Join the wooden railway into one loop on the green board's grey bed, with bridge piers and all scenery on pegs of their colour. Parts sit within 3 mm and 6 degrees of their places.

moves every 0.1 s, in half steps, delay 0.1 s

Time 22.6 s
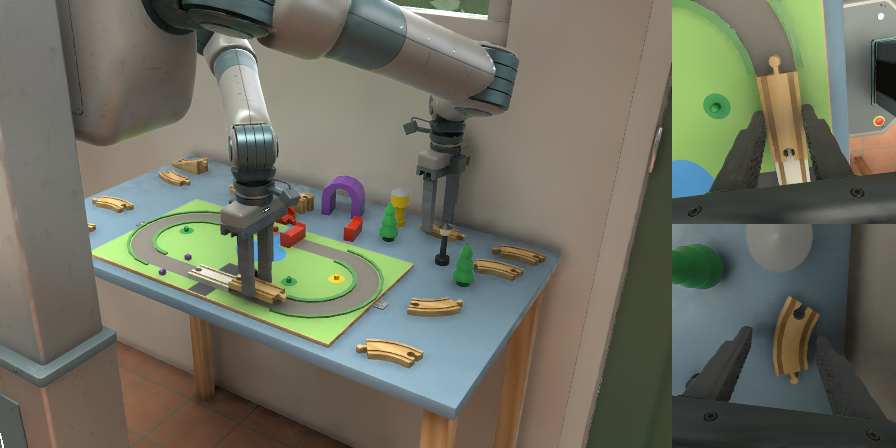C526 R559668588500600500568500574068e555568509 L468668517500600501448500415038e441565588

R497524497
R497518499 L496506502499500498513
L498500501
R497504499500502500460 L497496499
R497500499500502500460 L497486499
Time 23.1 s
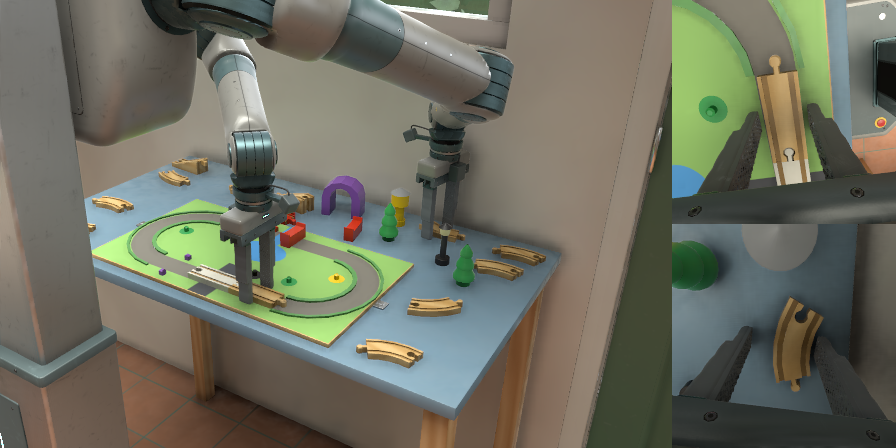C526 R559672588500600500568500574065e554570510 L468670517500600500447500415051e440566588

R497496499500500500460 L496476500500498500500
R497496499500500500490 L487472506500490500500
R496496500500500500490 L475472513500480500500
R496496500500500500490 L451478529500460500500
R496492500 L429482541500442500506
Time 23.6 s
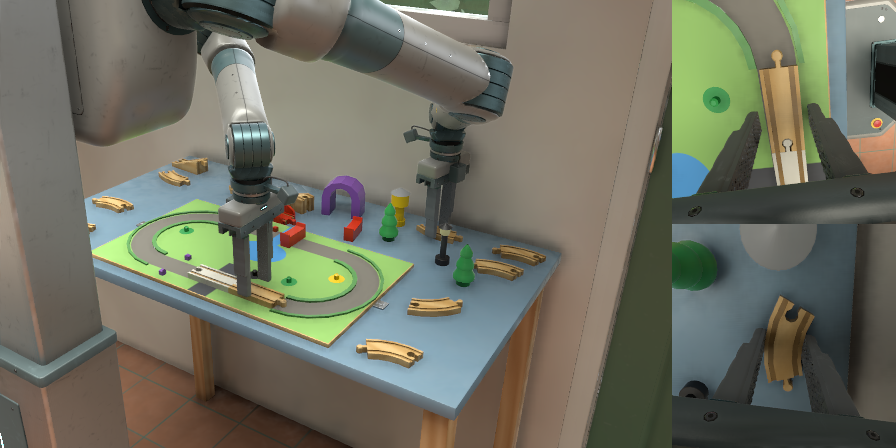C526 R559672588499600500568500573039e553570510 L466666519500600500454500411051e437564592

R497466497 L409486552500426500500
R493436494 L402488555500418500500e381536567
R482404480500496500500 L399490559500414500500e367538565
R467390462500492500500 L398492557501414502500e360536559
R449392442500488500500 L397492560501414502500
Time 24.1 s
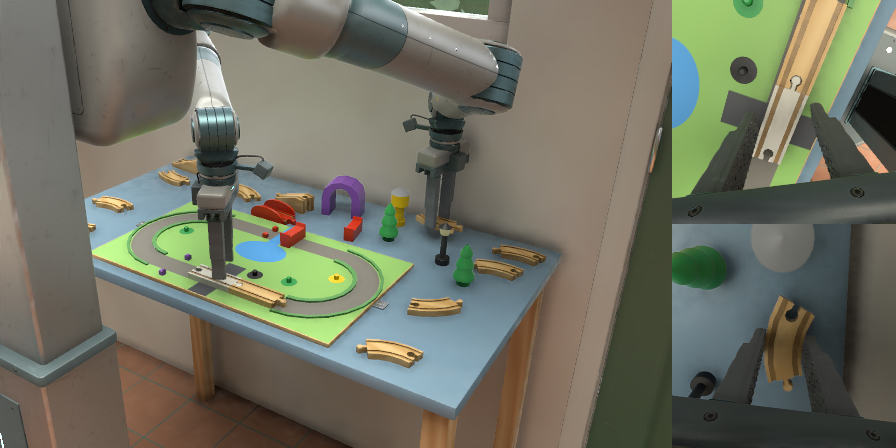C526 R557662586500600500567500574039e560563504 L447663530500600500507500400057e413572605

R433406425500484500500 L397494560501414502500
R424432416498482501500 L396494561500414500500
R420462411498482501500 L398496560500414500500
R418490412496482502500 L398496562502412499500
R420510411498482501500 L397498560503412501500
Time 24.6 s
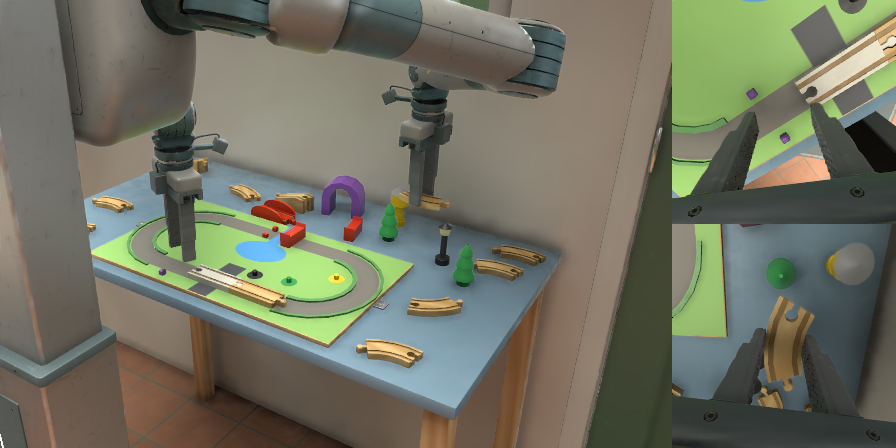C526 R544646571501600501558499581039e569556491 L426662543500600499565499424057e378576613

R420524411498482501500 L397498560501414502500
R420532411499480503500 L399500559501414502500
R420538411499480503500e503522468 L399502559500414500500
R421538413498482501500 L399502559502414499500
R422538410498482501500 L398504560502414499500
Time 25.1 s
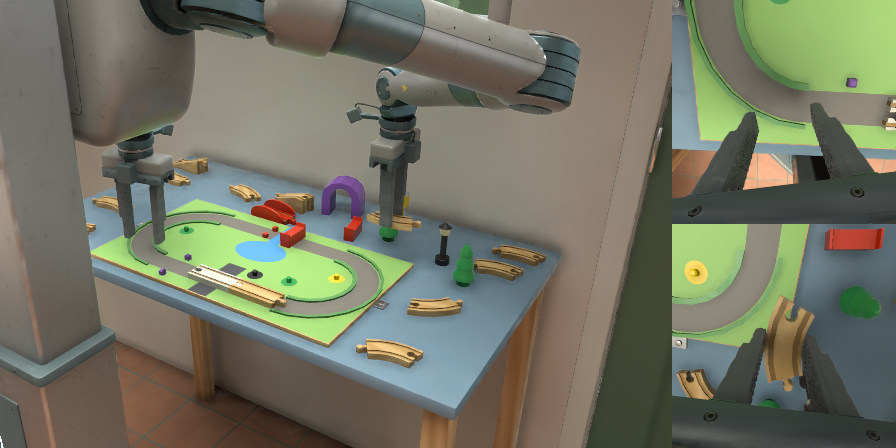C526 R527652553500600500546500589039e570560482 L405662556500600499598500479057e341572611

R420534411500482500500 L397506560501414502500
R420532411500482500500 L397508560501414502500
R423528412500482500500 L400510561501414502500
R423526412498482501500 L400510561502414499500
R423522412499480503500e490532487 L399510559502414499500
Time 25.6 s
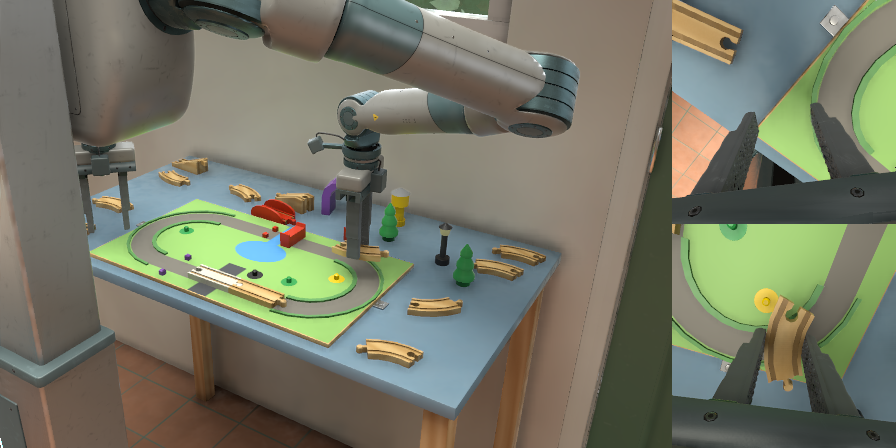C526 R511660534501600500534500594039e569568477 L383664569500600499591501541057e310562600

R423520412499480503500e487534491 L399510559500414500500
R423518412500482500500e486536493 L401510558500416500500
R426516415500482500500 L406510558500418500500
R431514421498484501500 L410510554501422502500
R445512437498486501500 L427508542501438502500
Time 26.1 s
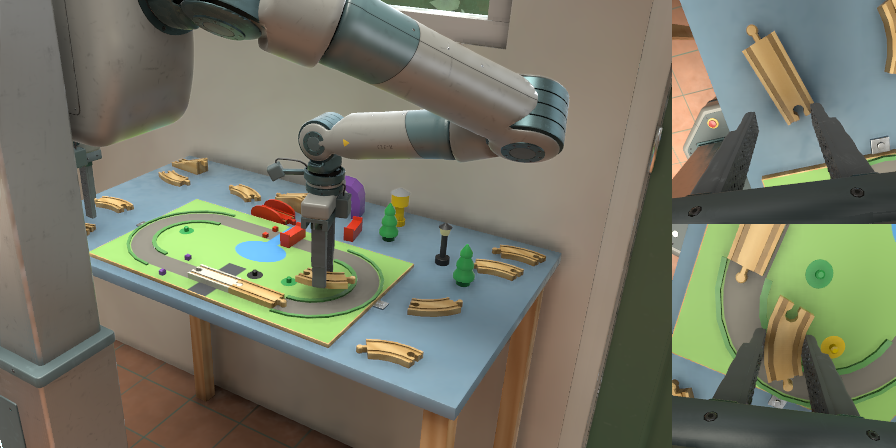C526 R495664516500600500521500598039e565576475 L363667582500600499550501587057e292549589

R460510455 L450506529503456501500
R479506474 L474504514
R492504486501498502500 L489500505500490500500
R498500495
hold
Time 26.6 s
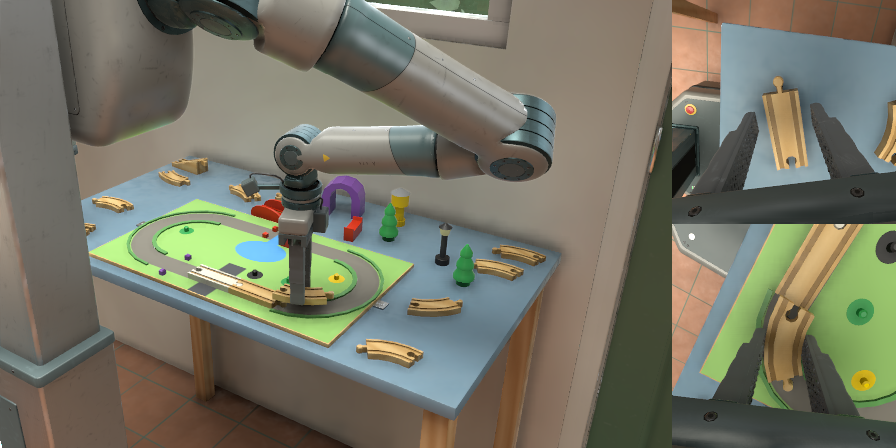C526 R488666509500600500516500599039e563580474 L354668587500600499527501596057e289546586

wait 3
R501500497
R503502497 L503498497
hold
L503498497
hold
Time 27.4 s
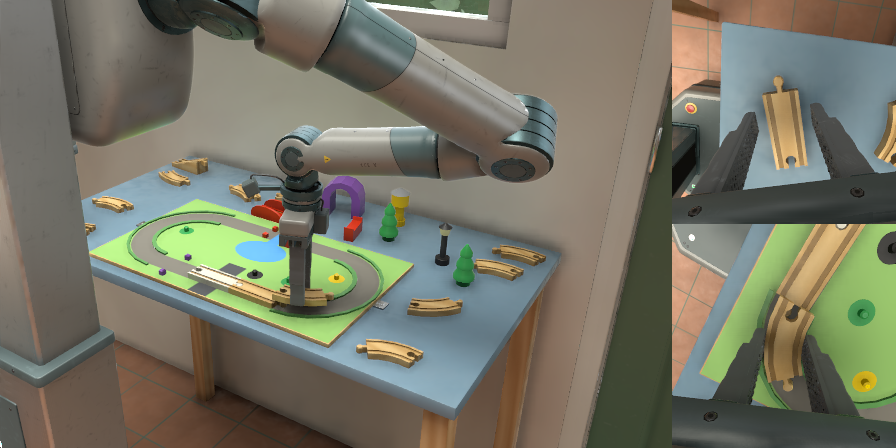C526 R488666509499600500515500599039e564580474 L354668587500600499527501596057e289546586

hold
R502500495501500497500 L501512497503500501500
R502500490 L501524497
R500502489 L501528497
R501504493 L501520497
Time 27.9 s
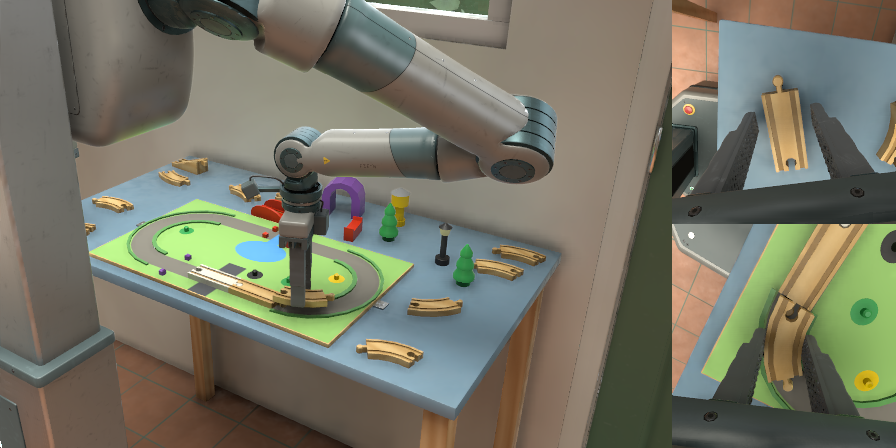C526 R488666508500600500515500599039e563580474 L355671587500600500527500596057e290548587

R500510496 L500512496
R501514497 L500506496500500500460
R499518498 L499500498500500500460
R499520498 L499496498500500500460
L499496498500500500490
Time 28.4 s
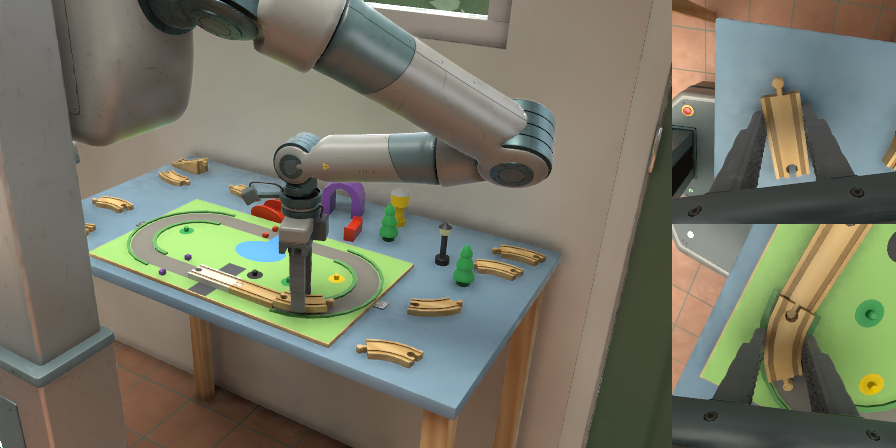C526 R488670508500600500516500599039e563582473 L354673586500600500527500596038e291549587

R501506497500500500512 L501496497500500500490
L508486494500508500490
R501498497 L518474487500522500500
R499488498 L536468477502544499500
R502478499 L551468466500564500500
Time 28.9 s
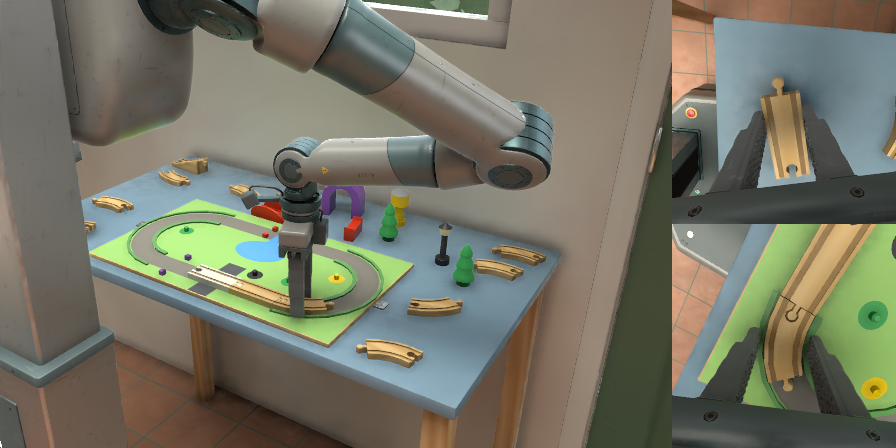C526 R488670508500600500516500599051e563582473 L357670585500600500537500593038e291549588

R512472503 L562472458500580500500e539522533
R528472509500502500500 L568476456500588500500
R554474522500504500500e529450487 L572478456500592500500
R580476532500506500506e536436477 L572482454500592500500
R600478540500508500500e539428469 L573484454500592500500
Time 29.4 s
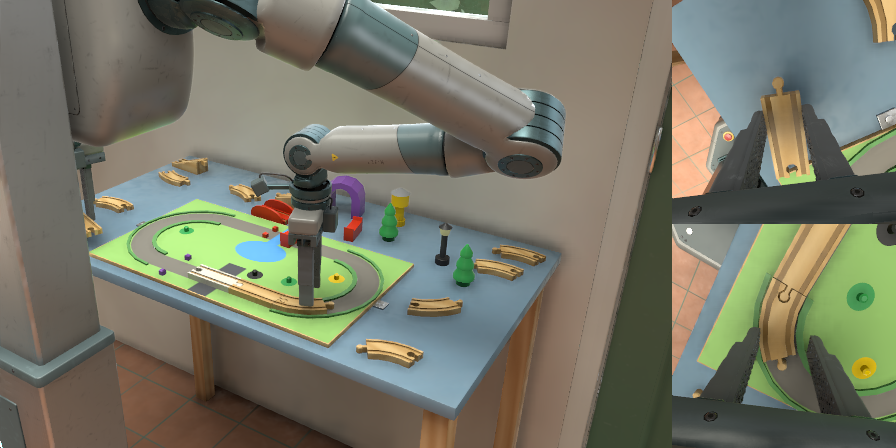C526 R496665511501600500517500599058e567574471 L371665576500600500585500553038e300555595

R610478544500510500500 L572486454500592500500
R616476548502510499500 L572486454500594500500
R617472550502510499500 L572488454500594500500
R616468548500510500500 L572492454499594498500e604530550
R616466548500510500500 L571494453499594498500e611530546
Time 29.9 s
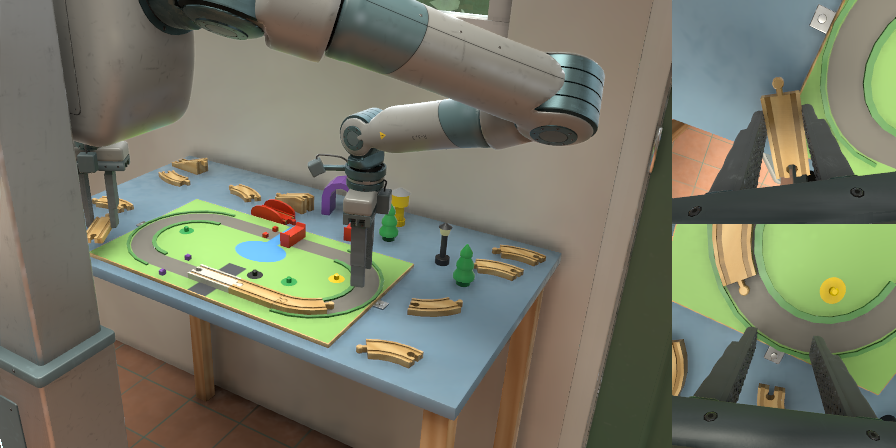C526 R520660521500600500524500597057e573561463 L386663567500600500599500487038e318563605

R616462548500510500500 L572494454499592498500e617524546
R616460548502508499500 L572496454500592500500
R616456548502508499500 L572498454500592500500
R616456546502508499500 L572500454500594500500
R615458549500510500500e508462507 L571502453500594500500
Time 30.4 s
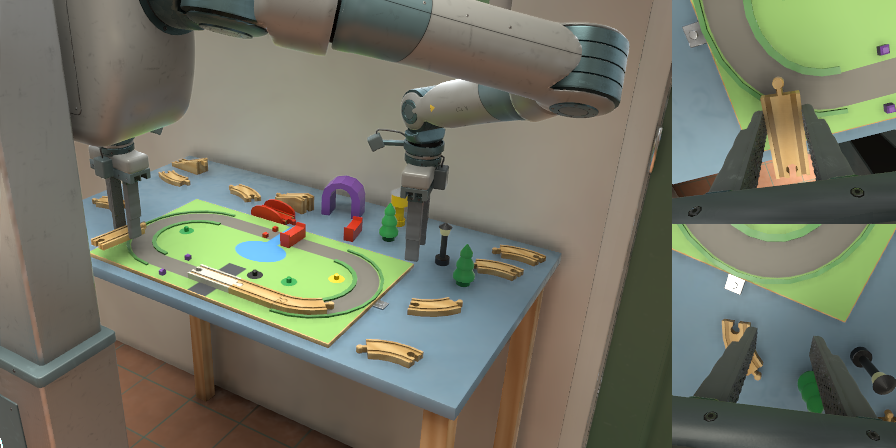C526 R545652532500600500530500595057e576551460 L402662558500600500568500427038e344568614

R616462548500510500500e506468513 L572502454500594500500
R616472548502510499500 L570504455500592500500
R615486549501510497500 L570506455500592500500
R614510547501510497500 L570508455500594500500e627506495
R609534547501508497500 L570508455499594498500e620504488
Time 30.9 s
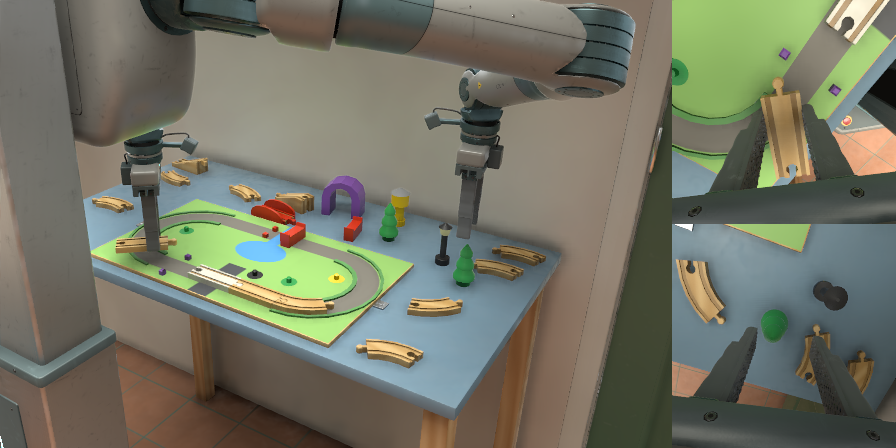C526 R570647542500600500537500593057e577547464 L417664548500600500506500400038e376569616

R592564539501508497500 L565508455497590499500e618496484
R570586530 L562510459497584499500e622484482
R543596518 L549510467500566500500e600484483
R521590508 L534508478500546500500e570488486
R505562502 L516504486500526500500
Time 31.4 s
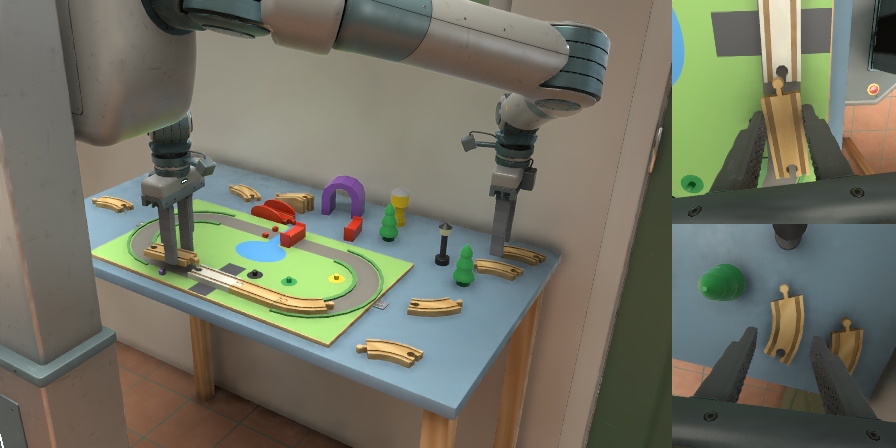C526 R585664549500600500541500591057e573556474 L430666541500600500452500412038e398568613

hold
hold
hold
hold
hold
hold
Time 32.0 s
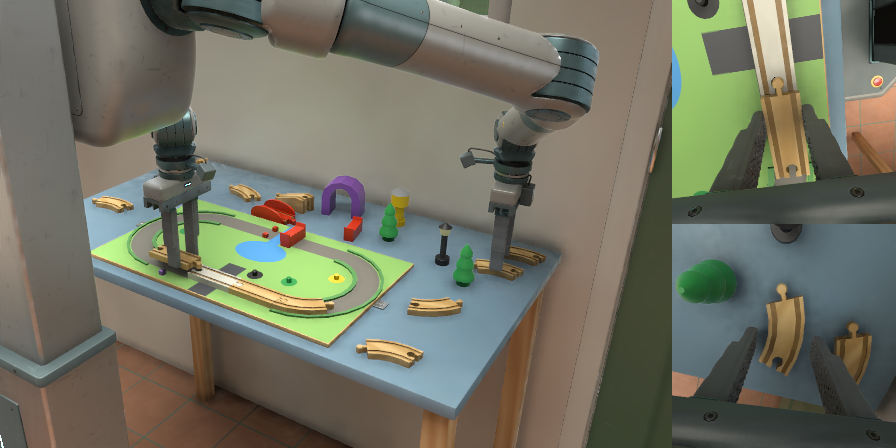C526 R585668549501600500540499591057e573558475 L431666540500600499448499415038e400568612

hold
R496496500 L496498502
L495500502
R496496500
hold
L497498499
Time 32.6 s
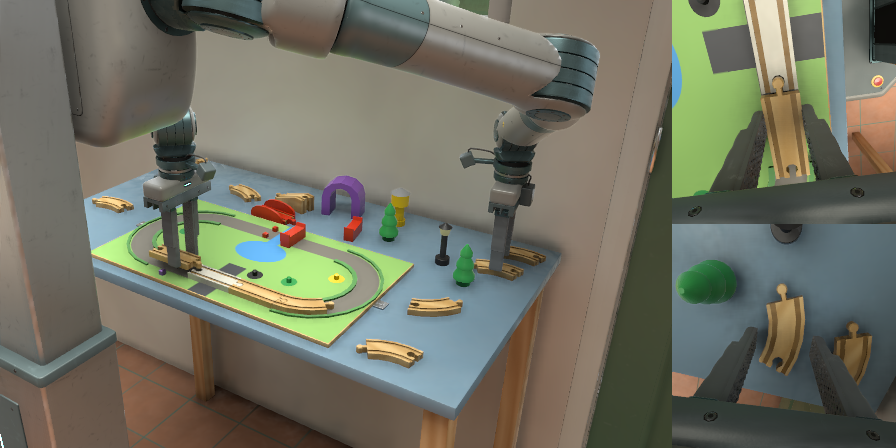C526 R584668549501600500540499591057e573558475 L430666540500600499448499415038e400568613

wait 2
R498510501499504503500 L497500499
R499520503 L496504500502502499500
R499524503 L496510500
R498518501500502500500 L497516499
R497510499 L497520499
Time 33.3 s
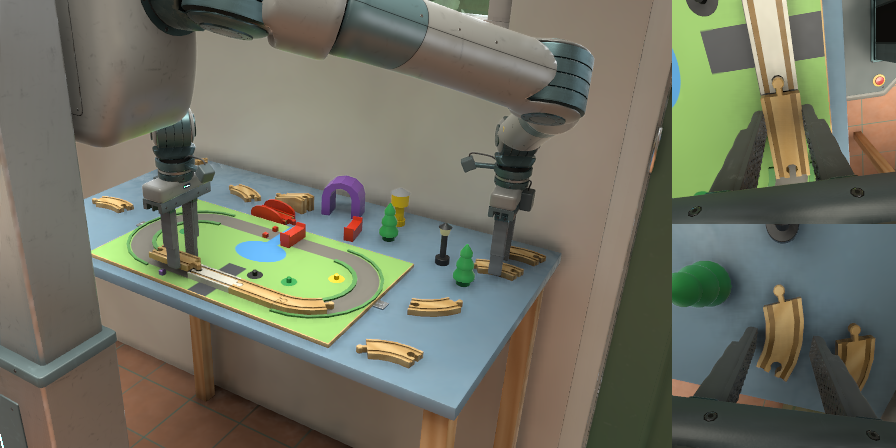C526 R585672549499600500542501591057e571561477 L430668540500600500447500415038e400568612

R497504499500502500460 L499520498
R497498499500500500460
R498496501500500500460 L497506499500500500513
R498496501501500497490 L497500499
R497492499501500497490 L497496499
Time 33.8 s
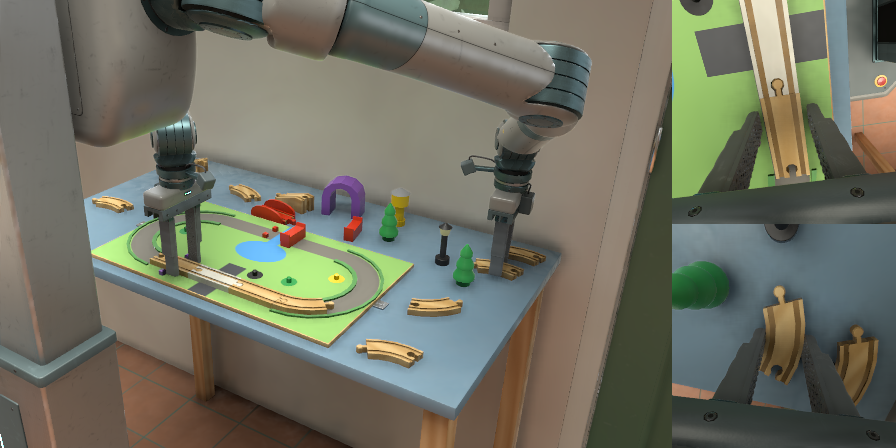C526 R585672549499600500543501590039e571561477 L430671540500600500447500415051e400570611

R497470499500500500490 L497486499
R497442497500502500500 L500476500500498500500
R487414495500508500500 L510470507500492500500
R472396486500518500500 L524468515500484500500
R447392476500538500500 L551470530500466500500
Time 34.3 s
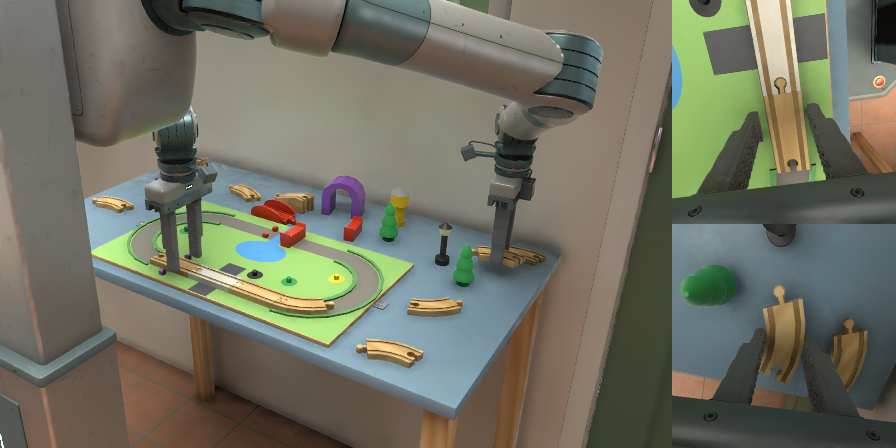C526 R583661548500600500546500589039e574555472 L432666541500600500451500413051e400567612

R423398465498556501500 L577474544501452497489
R403420456499572503500e513460452 L597478555501440497500
R394444451499580503500e509474456 L608480559500432500500
R389476449499582503500 L614484562500430500500
R388502447499584503500 L615486564500428500500
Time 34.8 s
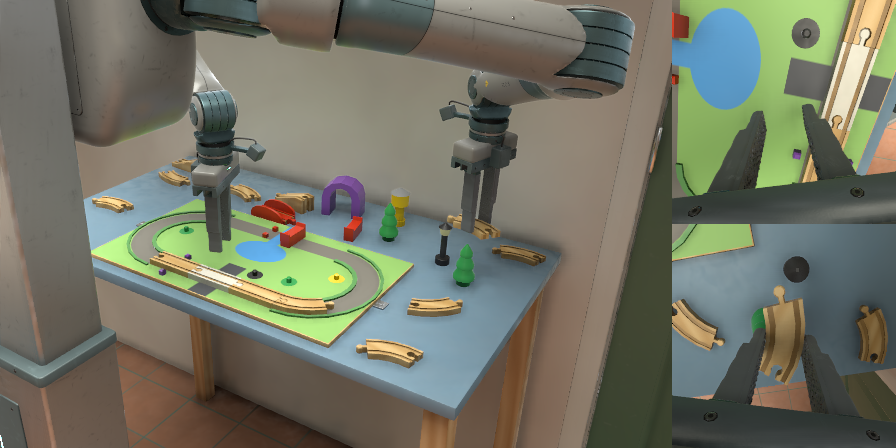C526 R565645540500600501583500556039e577547461 L452662552499600500491500400040e403563613

R388522447498584501500 L615488564501430497500
R388534447498584501500 L615490564501428497500
R386542448500584500500 L614492562501430497500
R386548448500584500500 L612496563502428499500
R388548447501586502500 L612498563502430499500
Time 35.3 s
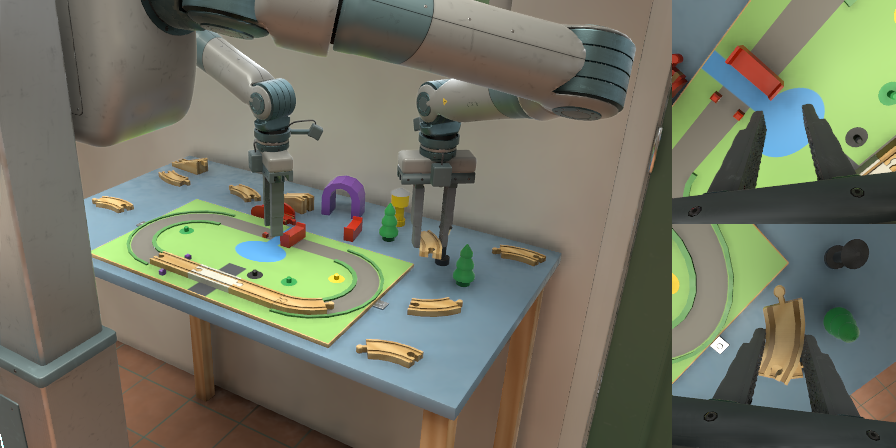C526 R542653529500600500600500498039e575555457 L477660566499600500542500409040e410564610

R389548449501586502500e484556503 L612502563502430499500
R389544449501584502500 L613504565501430497500
R389540449498584501500 L614506562501430497500
R392534450498582501500 L609508560501430497500
R401528455498576501500 L601510557502436499500
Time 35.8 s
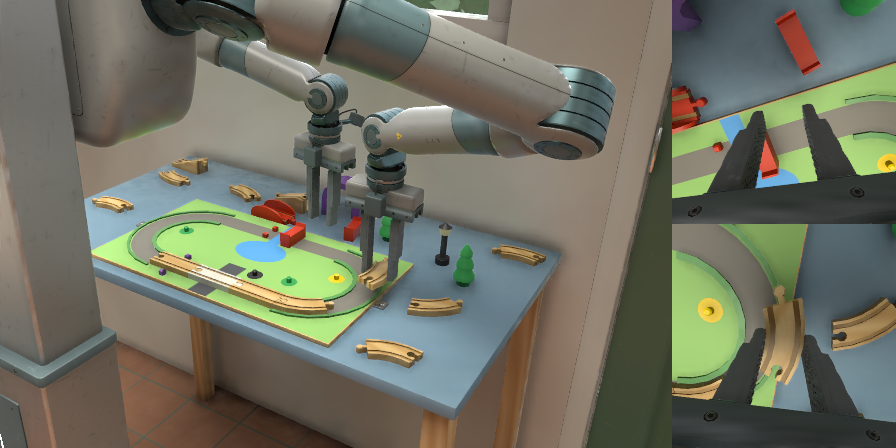C526 R519662519500600500580500441039e571568457 L501662579499600499582500442040e424567601

R420522464500560500500 L580508545502450499500
R444516473500542500500 L556506532504464498500
R467510486500524500500 L530504517
hold
R493500499500504500500
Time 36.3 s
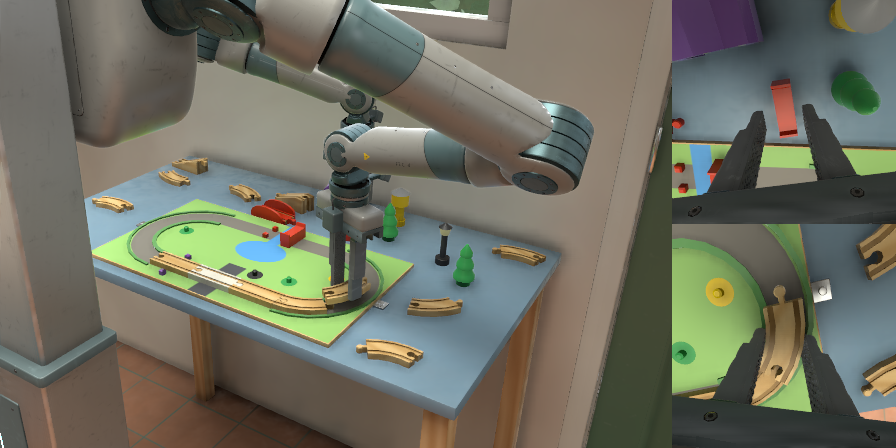C526 R508666513500600500559500419039e567577457 L513663586499600500594501465040e433569594

R497498499
hold
hold
hold
R500498496 L497510499
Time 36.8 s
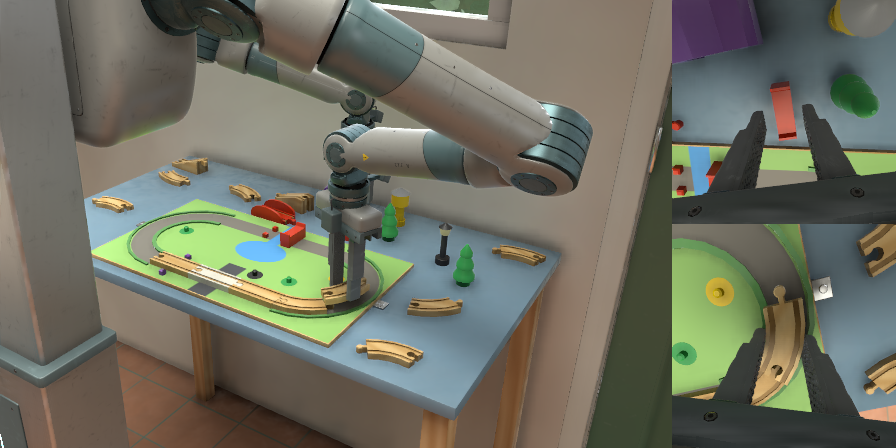C526 R508666513500600500559500419039e567577457 L513663586500600500594501465040e433569594

R504498494 L497524497499498498500
R504502494 L497534497
R502506495 L497534497
R501512497 L497526497
R499516498 L497518499
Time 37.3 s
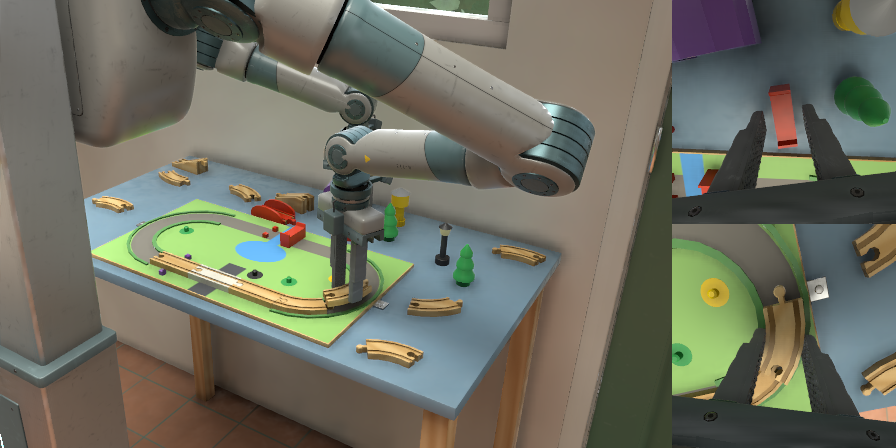C526 R509667513500600500559500419039e567577456 L513670586500600500594500466040e433573592

R497518499e496504506 L497510499
R495518498e496504506 L497506499500500500460
R496512500501500497500 L497500499
R497504499501500497512
hold
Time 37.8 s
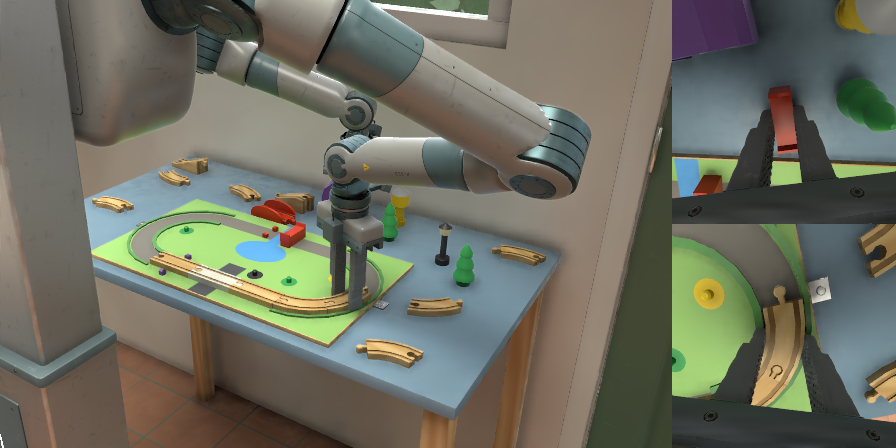C526 R508671512500600500559500419052e566578456 L513671586500600500594500466021e433573591

R497494499 L496494500
R497484499 L484480498500502500500
R499474498500502500500 L468460497500504500500
R503470488500510500500 L442444493500508500500
R512474473500524500500 L416434490500510500500e428464570
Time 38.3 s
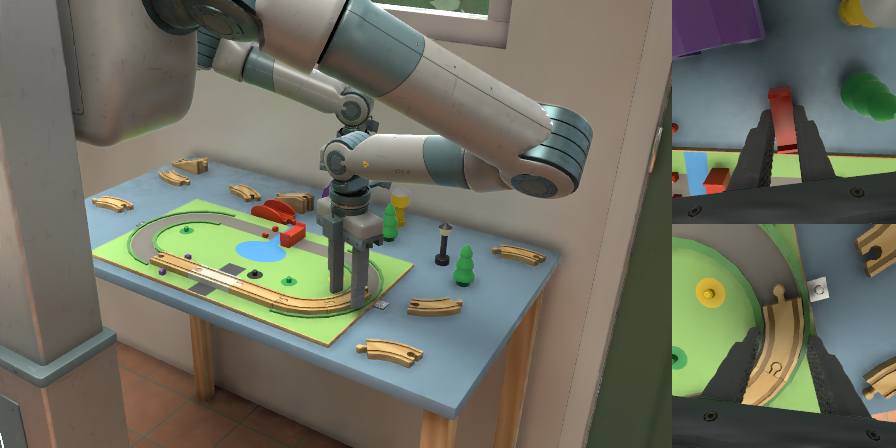C526 R509668512500600500558500418051e567577455 L509666585500600500593500464021e429571596

R527482444500546500500 L395436486498512501500e415462574
R542490417500566500506 L383444485498514501500e407464571
R552496397500582500500 L378464483498514501500
R559502388500590500500 L376486484499516503500
R559506388500592500500 L379510485499514503500
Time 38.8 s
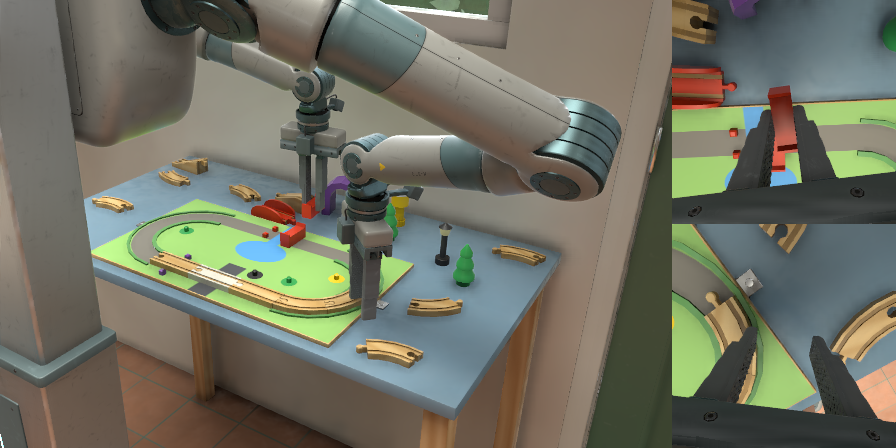C526 R518666495500600500514500401057e569569434 L486656583501600501589499455021e409565610

R557508393500586500500e495430397 L389528487499514503500
R545510416499568498500 L410540490498510501500
R530508440499548498500 L436544494498508501500
R516506467500528500500 L463532497
hold
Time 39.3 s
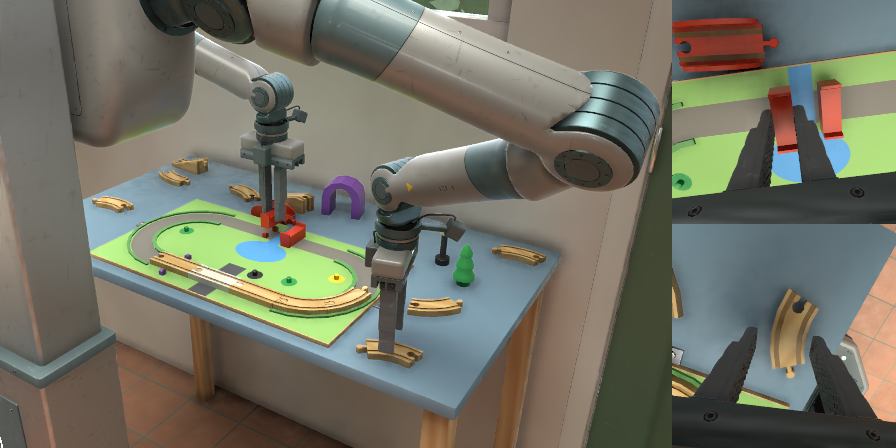C526 R527668479501600500468501405057e568558418 L469664581500600500586500448021e395568613

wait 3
L497498499
hold
hold
R496500500
hold
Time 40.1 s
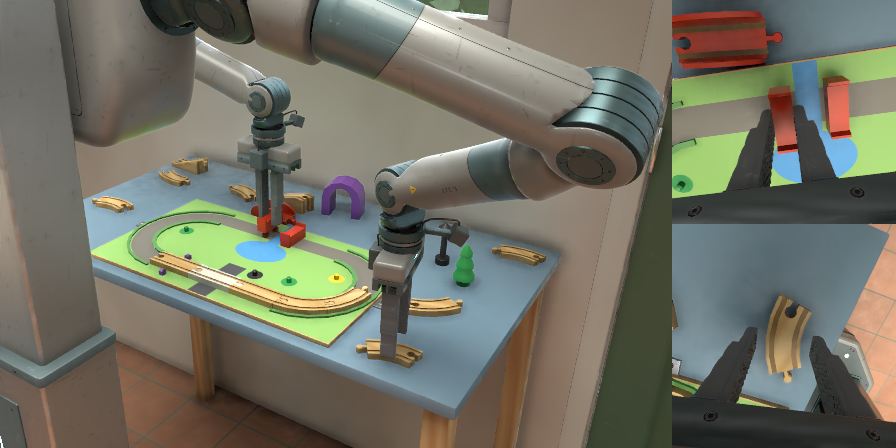C526 R527668478500600500466500406057e568557418 L469664581500600500585500448021e395569613

hold
R497498499
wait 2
R497510499 L497502499502500499500
R498522501500498500500 L497506499
R497526499 L497512497
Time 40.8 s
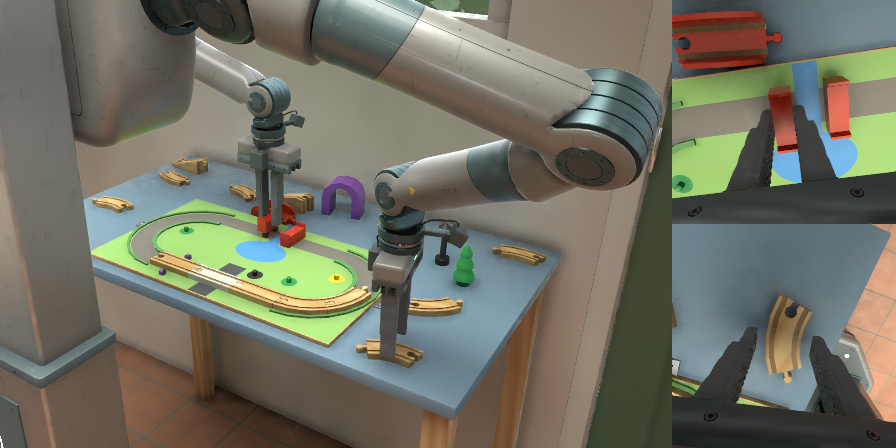C526 R527670478500600500466500406057e568559418 L468665581500600500586500448021e395569613

R498520501 L497516499
L497518499
R497504499500500500460 L498516501
R499500498500500500460 L497512499
R499498498500500500460 L497506499500500500513
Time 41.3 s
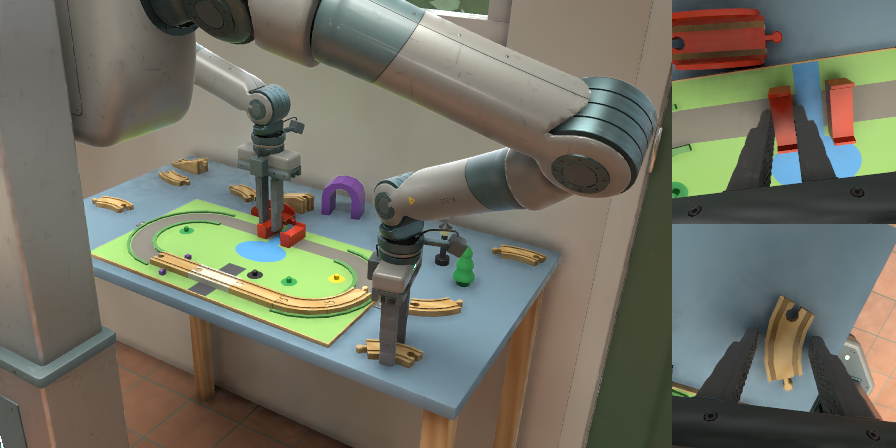C526 R527673478500600500467500406040e567560419 L469669581500600500585500448021e395571612

R499498498499500498490 L497500499
R496496502499500498490 L497492499
R486484508500494500490 L497472499
R471470518500484500500 L496452500
R443462535500468500500 L491444509500496500500
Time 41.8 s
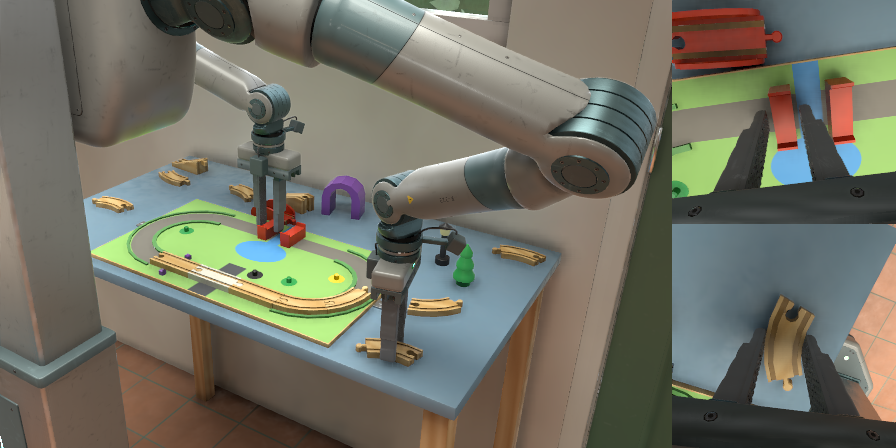C526 R525671479500600500470500405039e568561420 L468665580500600500585500448034e395569613

R420464552500452500500e502550567 L480448520500490500500
R402470564500440500500e498572593 L465462538500482500500
R392476571500434500500e492584613 L448474554500474500524
R386480574500432500500e484590628 L435486569500466500500
R384482574500430500500e475588639 L429494576500462500500
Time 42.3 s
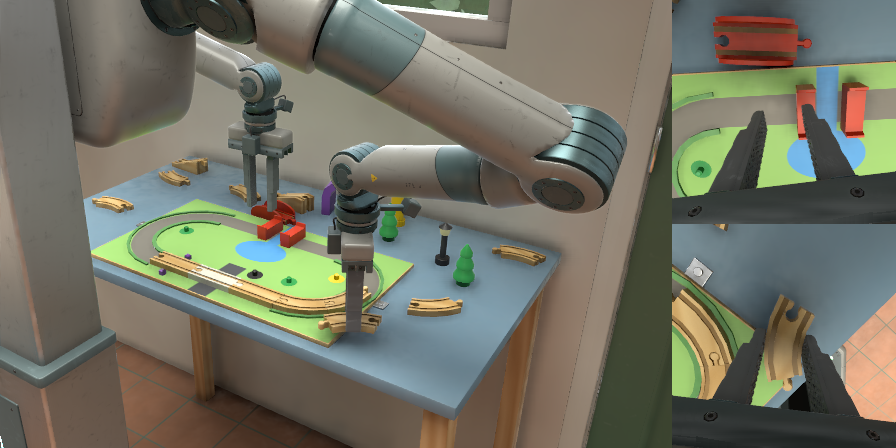C526 R506665493500600500511500401039e567575438 L461658589500600501592500461058e385564617

R384484574500430500500e465582650 L427500577500460500500
R384486574500430500500e457574656 L425504578500460500500
R385490572500432500500e447564660 L426508580500460500500
R386490574500432500500e439554662 L426508580500462500500
R386492574500432500500e430544661 L426508580500462500500
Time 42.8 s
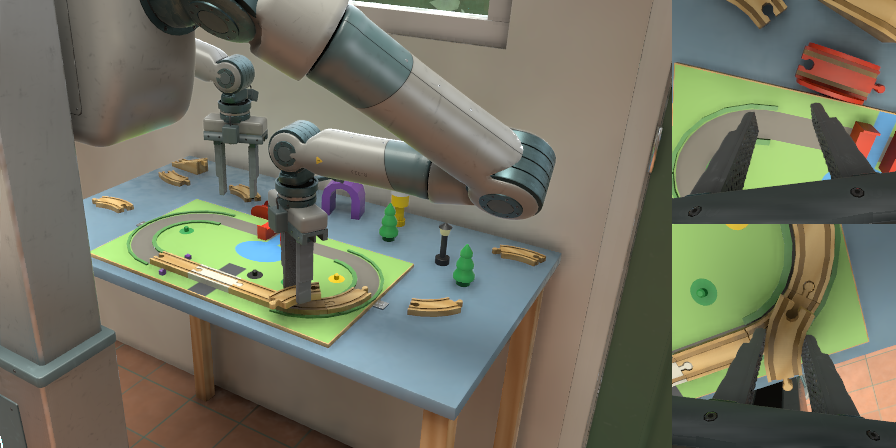C526 R482663509500600500558500419039e557591471 L446659606500600500599500489058e367562619

R384492574501430502500e425530659 L426508580500460500500
R386494574501430502500e418520654 L426510580500460500500
R386496574501430502500e413510647 L426510580502460499500
R385498572501432502500e407502639 L427510577502462499500
R386498574501432502500e403492634 L427510577503460501500
